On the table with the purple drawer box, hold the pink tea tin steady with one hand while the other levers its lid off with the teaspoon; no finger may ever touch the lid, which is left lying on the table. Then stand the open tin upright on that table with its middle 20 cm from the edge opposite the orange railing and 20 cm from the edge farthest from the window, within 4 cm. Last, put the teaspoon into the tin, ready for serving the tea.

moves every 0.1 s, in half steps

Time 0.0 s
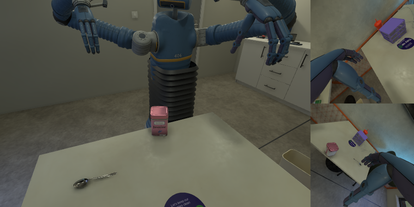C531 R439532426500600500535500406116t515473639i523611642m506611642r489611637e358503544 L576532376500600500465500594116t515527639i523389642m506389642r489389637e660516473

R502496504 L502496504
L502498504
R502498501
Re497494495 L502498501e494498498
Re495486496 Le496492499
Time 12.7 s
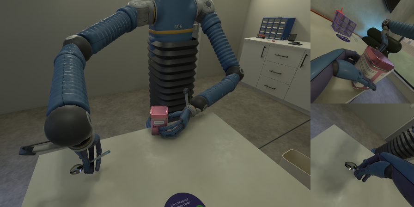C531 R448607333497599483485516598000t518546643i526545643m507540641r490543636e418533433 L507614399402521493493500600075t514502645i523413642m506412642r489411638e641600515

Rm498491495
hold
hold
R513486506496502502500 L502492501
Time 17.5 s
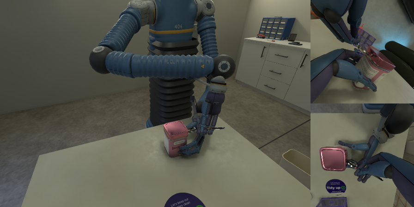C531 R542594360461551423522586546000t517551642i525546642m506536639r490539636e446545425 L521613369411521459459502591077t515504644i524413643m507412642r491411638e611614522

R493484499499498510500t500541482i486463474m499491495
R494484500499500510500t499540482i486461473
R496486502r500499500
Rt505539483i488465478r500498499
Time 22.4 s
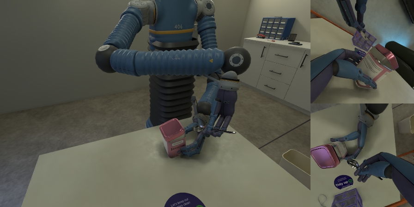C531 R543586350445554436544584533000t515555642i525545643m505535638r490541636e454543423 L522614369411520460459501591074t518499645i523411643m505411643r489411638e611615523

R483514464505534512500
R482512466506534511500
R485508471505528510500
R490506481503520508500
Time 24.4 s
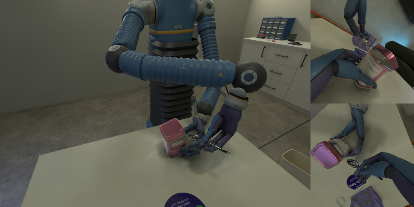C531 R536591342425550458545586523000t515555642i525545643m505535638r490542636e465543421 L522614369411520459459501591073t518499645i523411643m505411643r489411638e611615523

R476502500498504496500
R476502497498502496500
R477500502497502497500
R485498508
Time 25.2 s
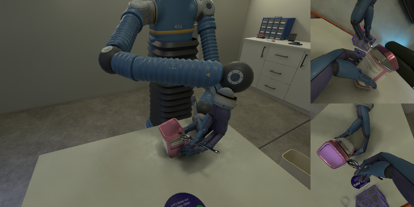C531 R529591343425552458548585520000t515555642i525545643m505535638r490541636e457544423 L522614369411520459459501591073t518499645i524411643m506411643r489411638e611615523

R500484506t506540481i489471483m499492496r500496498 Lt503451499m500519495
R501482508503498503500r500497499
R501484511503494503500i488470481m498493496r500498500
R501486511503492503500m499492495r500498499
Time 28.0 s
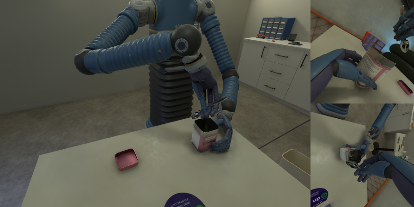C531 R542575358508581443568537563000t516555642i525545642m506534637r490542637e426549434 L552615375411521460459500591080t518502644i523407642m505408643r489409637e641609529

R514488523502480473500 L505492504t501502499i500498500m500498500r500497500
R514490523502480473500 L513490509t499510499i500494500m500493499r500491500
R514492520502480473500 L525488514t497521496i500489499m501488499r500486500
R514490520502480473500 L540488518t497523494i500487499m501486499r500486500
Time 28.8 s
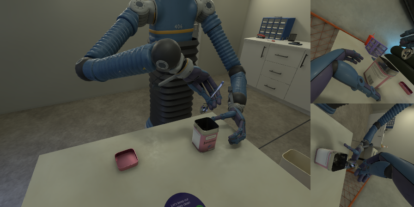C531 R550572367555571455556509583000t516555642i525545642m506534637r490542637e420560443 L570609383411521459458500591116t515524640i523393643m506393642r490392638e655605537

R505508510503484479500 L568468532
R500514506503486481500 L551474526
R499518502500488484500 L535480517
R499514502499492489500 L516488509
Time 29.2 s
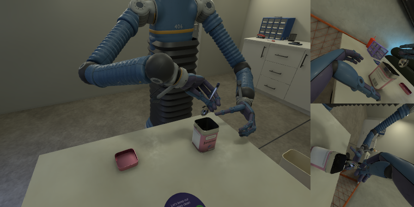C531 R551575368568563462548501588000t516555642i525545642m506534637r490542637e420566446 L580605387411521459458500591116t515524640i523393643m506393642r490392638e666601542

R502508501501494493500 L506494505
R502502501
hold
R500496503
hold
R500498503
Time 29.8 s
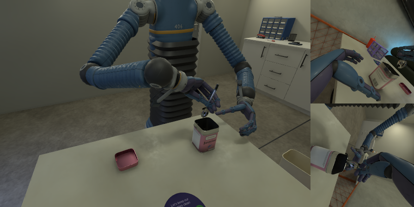C531 R551576368570562464546500589000t516555642i525545642m506534637r490542637e421568447 L580605388411521460459500591116t515524640i523393643m506393642r490392638e667600542

R500512503
R500526503e502508504
R502538504e502514507
R502544501e505518510
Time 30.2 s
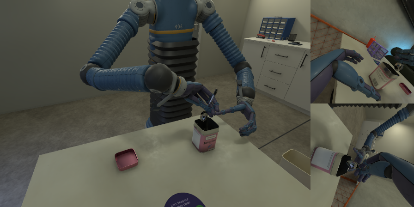C531 R551582368570562464546500589000t516555642i525545642m506534637r490542637e420569448 L580605387411521460459500591116t515524640i523393643m506393642r490392638e667600542

R503544503e508520509
R500536503t503529488i491477488m499495497r500496498e506516508
R500526503t501510497i497492497m500498499r500499499e506512505
R500514503t499500500i499500500m499500500r500501500
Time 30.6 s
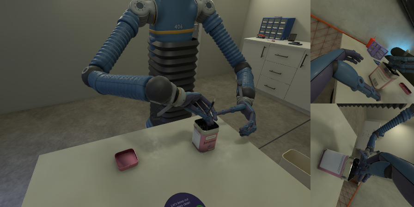C531 R551591368570562464546500589000t518555642i526546643m506535638r490541636e421573450 L580605387411521460459500591116t515524640i523393643m506393642r490392638e667600542

R500506503t498499500i499499499m499500500
Ri499499499m500501500r500501500
Rt500498501i499499499r500501500
Rt500496501i499501499m500503500r500503500
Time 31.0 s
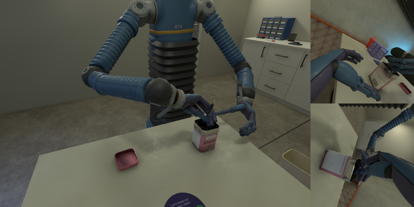C531 R551592368570562464546500589000t517555642i526549644m505536638r490544637e421573450 L580605387411521460459500591116t515524640i523393643m506393642r490392638e667600542

Rt498486502i499503499m500509501r500507500
Rt497474502i499506499m500514502r500512500
Rt497464501i499510499m500514503r500513500
R503494503t498460499i500511500m500519506r500507500
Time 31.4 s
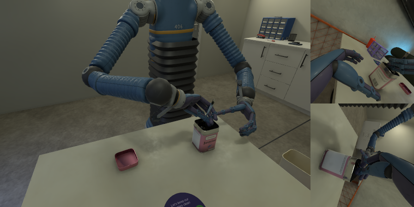C531 R551592368570562464546500589000t515552642i524550641m505540635r490556637e421573450 L580605387411521460459500591116t515524640i523393643m506393642r490392638e667600542

R503492503t498456498i499513502m500517508r500501501
R500490503t497471500i501509504m500516508
R500490503t497475500i503507504m499515508
R502490501t497493499i501499501m500508503
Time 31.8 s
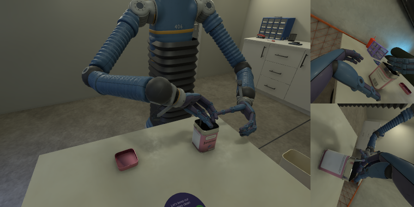C531 R551591368570562464546500589013t513529644i525559643m505554641r490557638e421573450 L580605387411521460459500591116t515524640i523393643m506393642r490392638e667600542

R502488501t500498499i500497500m500501501
R500478503
R500464503t501497500i499499500m501500501
R500454503i499499499m501500500
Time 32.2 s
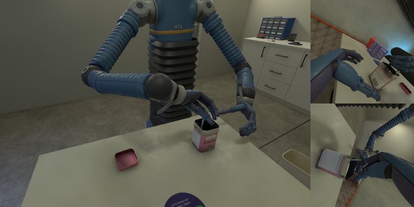C531 R551587368570562464546500589010t514530644i525556643m505556642r490557638e421572449 L580605387411521460459500591116t515524640i523393643m506393642r490392638e667600542

R499450504
R485444511t500494500i499503499m500503500r499503500
R470438519t500491500i499507500m500507500r499507500e469476502
R455434524t501489500i499510500m500510500r500510500e455470509
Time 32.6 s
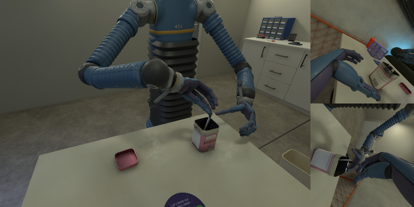C531 R548576370570562463547500589018t514525644i524559642m506559642r489560638e417567448 L580605387411521460459500591116t515524640i523393643m506393642r490392638e667600542

R448436529t501488500i499511500m500511500r500511500e453472515
R456444526t501488500i500511500m500511500r500511500e461478514
R472460520t500490500i500508500m500508500r500508500e474484509
R487480512
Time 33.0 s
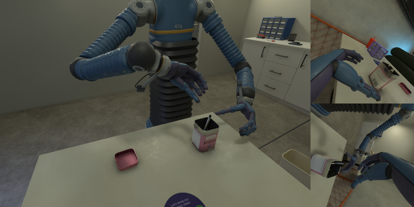C531 R538565375570562463547500588046t515511644i523572642m506572642r489573638e408561451 L580605388411521460459500591116t515524640i523393643m506393642r490392638e667600542

hold
L502496501
hold
hold
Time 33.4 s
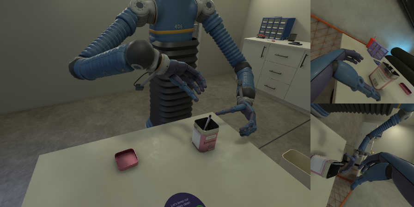C531 R538564375570562464546500589050t515509644i523574642m506574642r489575638e407561451 L580605387411521460459500591116t515524640i523393643m506393642r490392638e668600542

hold
hold
hold
hold
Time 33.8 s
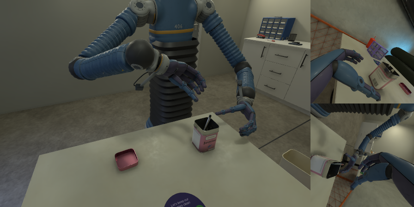C531 R538564375570562464546500589050t515509644i523574642m506574642r489575638e407561451 L580605387411521460459500591116t515524640i523393643m506393642r490392638e668600542

hold
hold
hold
hold
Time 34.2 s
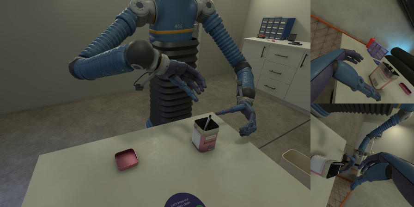C531 R538564375570562464546500589050t515509644i523574642m506574642r489575638e407561451 L580605387411521460459500591116t515524640i523393643m506393642r490392638e668600542

done
